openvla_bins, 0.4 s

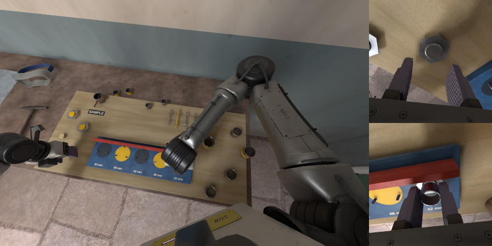R -13 150 498, 0 37 93, 99 14 -6, 28. L -483 133 521, 0 36 93, 93 -33 13, 51. Base. Head -19 69. Camera 588, 0 -36 -93

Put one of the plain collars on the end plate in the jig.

127 130 134 128 130 129 0 127 130 136 128 128 128 138 128 128 128 128 128
